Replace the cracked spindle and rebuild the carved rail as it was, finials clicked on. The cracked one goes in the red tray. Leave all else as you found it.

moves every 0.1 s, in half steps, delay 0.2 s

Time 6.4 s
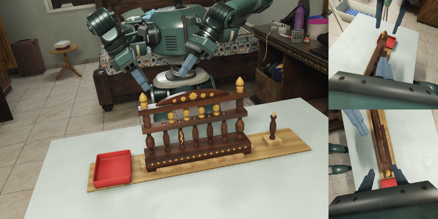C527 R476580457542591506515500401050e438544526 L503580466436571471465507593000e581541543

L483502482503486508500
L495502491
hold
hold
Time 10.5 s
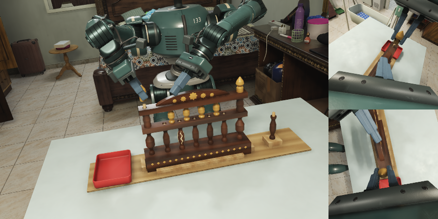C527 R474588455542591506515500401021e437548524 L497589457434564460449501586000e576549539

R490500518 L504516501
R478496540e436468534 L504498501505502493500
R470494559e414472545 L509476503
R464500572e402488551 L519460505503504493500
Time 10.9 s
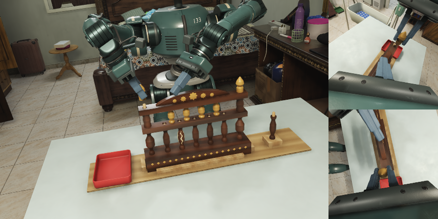C527 R473588458542591506515500401021e433547526 L497589457435565461449500586000e575549539

R461510575 L535456507503508491500
R461534562 L556474508504512487500
R466558545 L572488509506516483540
R470580527 L581496512508518483540
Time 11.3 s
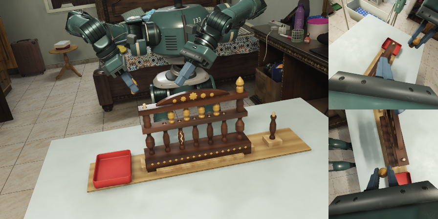C527 R465589473542591505514499401021e413543537 L503582458437570466453501588000e576545541

R470596517e463550510 L583500514507518481540
R472602512e469554507 L585502514507518481540
R471604510e475546508 L585500514507518481500
R471600510e481538507 L587500513507518481500
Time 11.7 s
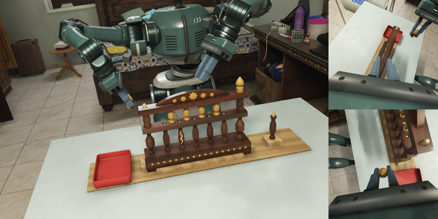C527 R458607479542591506515500401021e403550542 L520581461444579477465502594023e580545542

R471600510 L585500514505518481500
R471602510 L579500513506518483500
R473596510e486548504 L566500510506514485500
R477584507e492540501 L544502508504510489500
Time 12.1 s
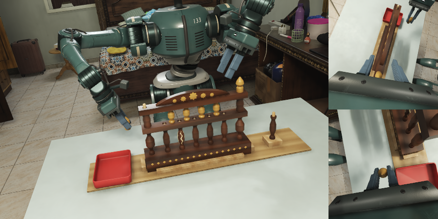C527 R452629481542591507515500401021e398560543 L539580464453587488478502598049e583545542

R482572505 L527500506503506493500
R490556503 L514500502
R496540501
R500524500
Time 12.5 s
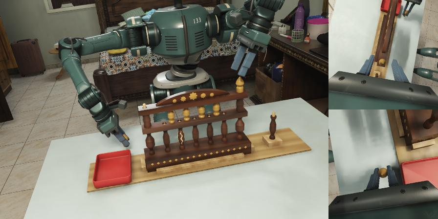C527 R448646483542591507515500401021e397568543 L548580465458590493485500599049e581546541

R500514500500500500518
hold
hold
hold
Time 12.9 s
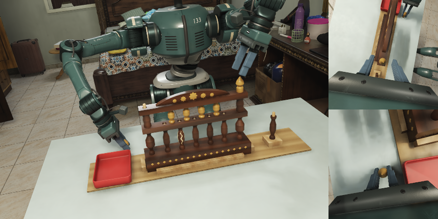C527 R448650483542591506515500401021e397571542 L548580465458591493485500599049e581546541

hold
hold
L500500500
hold
hold
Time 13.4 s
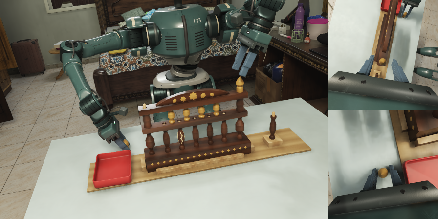C527 R448651483542591507515500401037e397571542 L548580465458591494485500599049e581546541

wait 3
R500498502
R499496504
hold
hold
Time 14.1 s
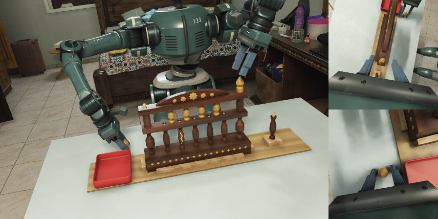C527 R448651483542591506515500401039e397571542 L548580465458591493485500599049e581546541

hold
R500492500
R502480500
R504460499
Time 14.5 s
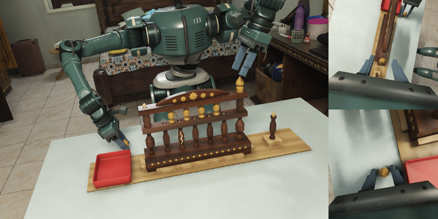C527 R447650483542591507515500401039e397571543 L548580465458591493485500599049e581546541

R508444499500502498500
R522430497499504496500
R538424494499504494500
R555424492501508492500e509472495
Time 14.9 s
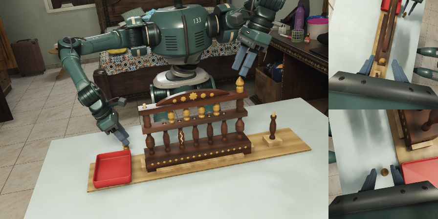C527 R449641483543590506514500401039e396568544 L548580465458591493485500599049e581546541

R571426489501510490461e516472487
R579428488500510488500e520472485
R581430488500512486500e524474482 L500502500500500500490
R583428486500512486500 L500508500
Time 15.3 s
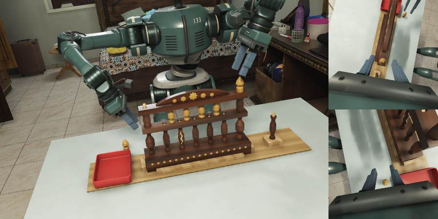C527 R462624481549587503508499400032e397562543 L548580465458591493485500599049e581546541

R583428486500512488500 L500514500
R581428488500512488500 L500526502
R583426488498512486500 L498540502e523500505
R581428486500512486500 L498546502
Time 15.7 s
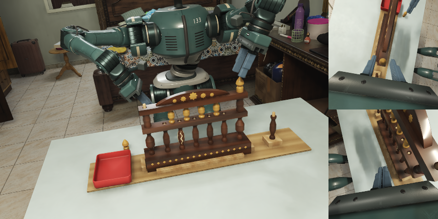C527 R479609478556583498499498400000e403557540 L548582465458591493485500599039e582546541

R581428484500512486500 L500544502
R582434484500512486500 L500534502
R584440479498512486500e548472481 L500520502500500500461
R585454473498512488500 L500508500
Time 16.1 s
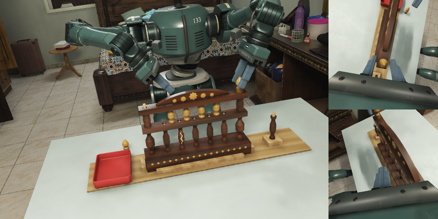C527 R497593474564576492490498401000e411551535 L548592466458591494485500599039e587547542

R586468465500512488500
R579486460500510488500
R567498462499508490500
R546504471499506492500
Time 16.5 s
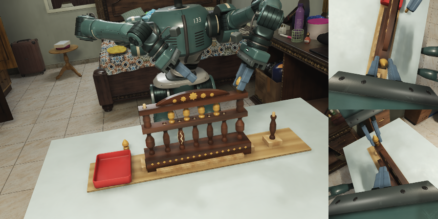C527 R516584468570570486481500402000e423547530 L548594466458591494485500599023e588548542

R530504481499504494500
R513508490
R503518495
R498528498
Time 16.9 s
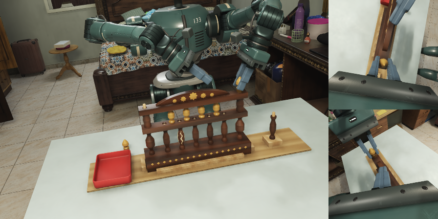C527 R525585463573567483477500403000e432549525 L548594466458591494485500599021e588548542

R498530500
R500522500
R500522500
R498526498 L500498498
